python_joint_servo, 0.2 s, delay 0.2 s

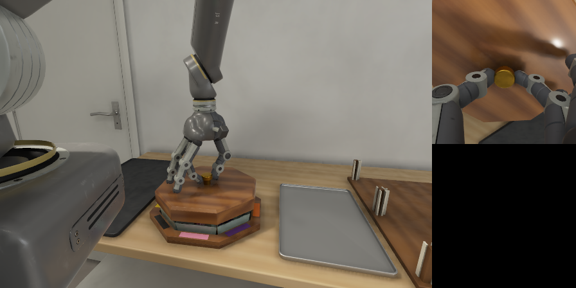R joints 70 41 51 122 -64 48 -112, 456 -203 935, 0 0 -100, -43 90 0, 24, tips 0 -24 175, 30 95 176, 0 23 178, -30 95 176. Torso joints 832. Base. Camera -155 -222 1193, 96 -1 -27, -2 -100 -2
arm.servo_j([1.224, 0.720, 0.886, 2.136, -1.114, 0.832, -1.963])
arm.gripper.move(0.024)
arm.move_thumb(0.000, -0.024, 0.175)
arm.move_index(0.030, 0.095, 0.176)
arm.move_middle(0.000, 0.023, 0.178)
arm.move_ring(-0.030, 0.095, 0.176)
torso.move(0.832)
base.move(0.000, 0.000, 0.000)

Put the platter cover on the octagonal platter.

arm.servo_j([1.211, 0.762, 0.865, 2.134, -1.170, 0.816, -1.923])
arm.gripper.move(0.009)
arm.move_thumb(0.000, 0.003, 0.163)
arm.move_middle(0.000, -0.020, 0.156)
